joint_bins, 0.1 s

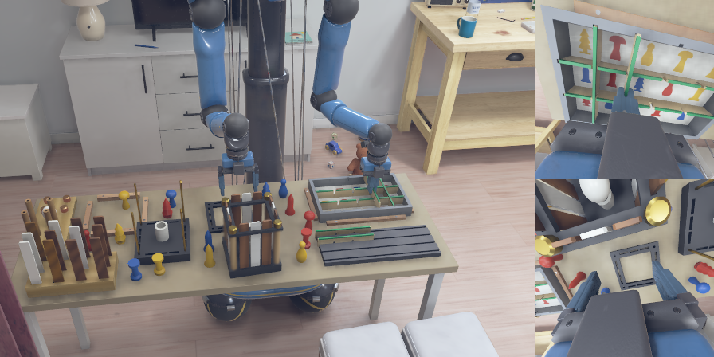R joints -10 -2 122 0 -114 10, 417 -157 162, 10 2 -99, 0 -100 -2, 94. L joints 23 -14 114 0 -100 -23, 327 319 55, 0 0 -100, 0 -100 0, 4. Torso joints 736. Base. Camera 1803 -274 1226, -80 12 -59, 14 99 1

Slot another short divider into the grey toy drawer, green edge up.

128 128 128 128 128 128 255 128 128 125 128 131 128 0 128 128 128 128
